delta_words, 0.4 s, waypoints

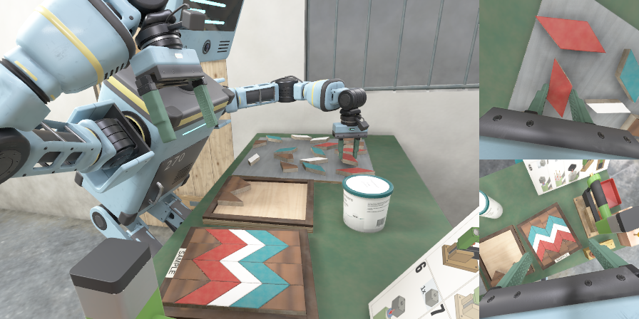R -87 113 453, 26 94 -21, -43 -8 -90, 110. L 373 398 993, -1 100 0, -100 -1 7, 40. Base. Camera 444, -3 36 93, 100 7 0

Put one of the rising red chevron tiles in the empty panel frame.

R right 0 L left 36 up 24 near 14 ccw 5 close 4 B500500500
